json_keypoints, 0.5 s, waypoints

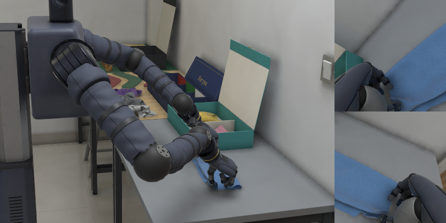R 528 -144 820, -3 28 -96, 99 -8 -6, 16, tips 15 25 124, 15 69 125, 7 44 74, -10 40 66, -22 40 57. L 561 100 820, -5 9 -99, -100 8 5, 16, tips 15 -25 124, 15 -69 125, 7 -43 73, -10 -41 63, -22 -40 58. Base. Camera -38 -1567 1556, 25 92 -31, 97 -25 2
{"right": {"points": [531.9, -177.4, 935.4, 509.8, -142.6, 821.3, 546.1, -145.7, 819.1], "thumb": [14.9, 24.7, 124.2], "index": [14.8, 68.9, 125.1], "middle": [6.6, 43.5, 74.0], "ring": [-10.3, 40.2, 65.8], "little": [-22.2, 40.2, 57.3]}, "left": {"points": [566.6, 88.9, 938.9, 543.3, 101.3, 820.5, 579.1, 98.6, 818.6], "thumb": [15.3, -24.8, 124.2], "index": [15.3, -68.8, 125.3], "middle": [6.8, -42.7, 73.2], "ring": [-10.1, -41.4, 63.4], "little": [-21.8, -39.6, 57.6]}, "base": [0.0, 0.0, 0.000]}

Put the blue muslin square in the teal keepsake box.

{"right": {"points": [516.0, -176.3, 934.8, 497.5, -141.5, 819.0, 544.2, -145.4, 819.9], "thumb": [15.0, 17.6, 124.2], "index": [14.8, 76.0, 125.1], "middle": [6.5, 43.4, 74.1], "ring": [-10.3, 40.2, 66.1], "little": [-21.4, 39.6, 58.9]}, "left": {"points": [552.3, 89.1, 939.0, 531.5, 101.8, 819.2, 578.0, 98.2, 819.9], "thumb": [15.2, -17.7, 124.2], "index": [15.3, -75.8, 125.3], "middle": [5.8, -43.7, 74.1], "ring": [-10.0, -40.9, 65.1], "little": [-21.8, -39.6, 59.3]}}
